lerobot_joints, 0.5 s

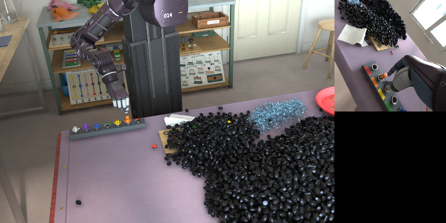R joints -45 33 30 130 44 -57 -2, 268 -339 75, 0 0 -100, 100 5 0, 9, tips 13 24 105, 13 54 105, 5 37 62, -9 34 55, -18 33 50. Torso joints 664. Base. Camera 1402 -781 733, -76 42 -49, 52 85 -7
{"j1.pos": -44.8, "j2.pos": 33.0, "j3.pos": 30.0, "j4.pos": 130.0, "j5.pos": 44.3, "j6.pos": -56.7, "j7.pos": -1.6, "grip.pos": 11, "thumb_x.pos": 13.0, "thumb_y.pos": 24.0, "thumb_z.pos": 104.9, "index_x.pos": 13.2, "index_y.pos": 53.9, "index_z.pos": 105.4, "middle_x.pos": 4.8, "middle_y.pos": 37.0, "middle_z.pos": 61.8, "ring_x.pos": -8.5, "ring_y.pos": 34.2, "ring_z.pos": 55.0, "little_x.pos": -18.4, "little_y.pos": 32.6, "little_z.pos": 49.8, "t1.pos": 663.6, "forward.pos": 0.0, "left.pos": 0.0, "turn_left.pos": 0.0}

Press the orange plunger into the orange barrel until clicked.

{"j1.pos": -44.3, "j2.pos": 32.1, "j3.pos": 28.4, "j4.pos": 128.4, "j5.pos": 43.1, "j6.pos": -55.2, "j7.pos": -2.5, "grip.pos": 11, "thumb_x.pos": 13.2, "thumb_y.pos": 24.1, "thumb_z.pos": 104.9, "index_x.pos": 13.0, "index_y.pos": 53.5, "index_z.pos": 105.5, "middle_x.pos": 4.7, "middle_y.pos": 37.0, "middle_z.pos": 61.9, "ring_x.pos": -8.6, "ring_y.pos": 34.3, "ring_z.pos": 54.5, "little_x.pos": -18.0, "little_y.pos": 32.6, "little_z.pos": 49.1, "t1.pos": 663.6, "forward.pos": 0.2, "left.pos": 0.0, "turn_left.pos": 0.0}
